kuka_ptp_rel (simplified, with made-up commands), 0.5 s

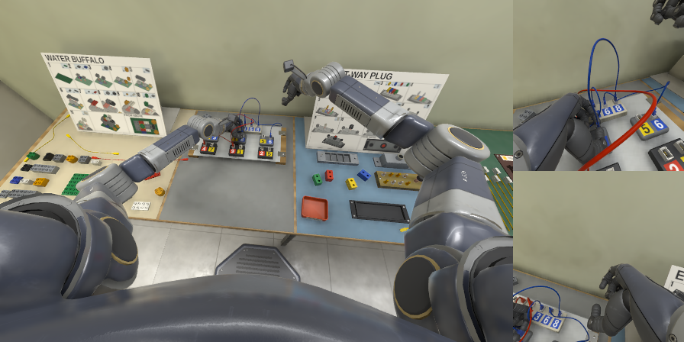R joints 24 77 -84 64 58 -42 59, 696 -41 205, 12 44 -89, 99 -6 10, 18, tips 16 24 106, 17 70 108, 6 44 74, -10 40 66, -21 39 60. L joints 42 54 -87 68 59 -29 37, 632 115 55, 7 -52 -85, -100 -3 -7, 1, tips 18 -34 107, 19 -54 108, 6 -45 62, -10 -43 56, -22 -42 51. Torso joints 583. Base. Camera 100 6 665, 49 5 -87, 9 -100 0

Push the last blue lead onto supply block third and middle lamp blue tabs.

R: PTP_REL {A1 -0.19, A2 -0.01, A3 0.03, A4 -0.38, A5 0.20, A6 0.08, A7 -0.26}
R: GRIP(17.7)
L: PTP_REL {A1 -0.43, A2 -1.13, A3 -0.28, A4 -1.57, A5 0.14, A6 1.18, A7 -1.15}
L: GRIP(0.0)
L: SET_thumb({thumb_x 0.8, thumb_y -8.5, thumb_z -5.7})
L: SET_index({index_x 1.3, index_y 6.7, index_z -4.6})
L: SET_middle({middle_x 0.0, middle_y 0.0, middle_z 1.0})
